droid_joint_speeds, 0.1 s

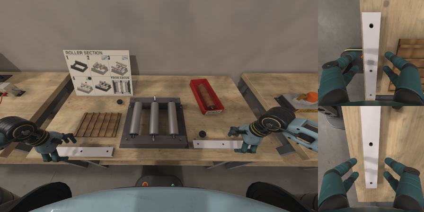R joints 84 102 -105 131 -104 73 -148, 301 -384 62, 0 0 -100, 100 -1 0, 60, tips 18 -38 131, 19 38 131, -19 38 131, -19 -38 131. L joints 70 112 -95 129 -99 67 17, 268 440 61, -1 0 -100, 100 -1 -1, 59, tips 19 38 131, 19 -38 131, -19 -37 131, -19 38 131. Torso joints 712. Base. Head 0 53. Camera 125 0 585, 61 0 -79, 0 -100 0

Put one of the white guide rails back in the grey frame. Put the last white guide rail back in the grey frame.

[-0.15, -0.14, -0.10, -0.14, -0.12, -0.23, 0.06, 0.54, 0.000, 0.057, 0.005, 0.000, -0.059, 0.000, 0.000, -0.056, 0.000, 0.000, 0.062, 0.000, -0.13, -0.15, -0.15, -0.13, -0.15, -0.26, 0.08, 0.54, 0.000, -0.060, 0.000, 0.000, 0.063, 0.010, 0.000, 0.063, 0.010, 0.000, -0.057, 0.010, 0.000, 0.000, 0.000, 0.00, 0.00, 0.00]
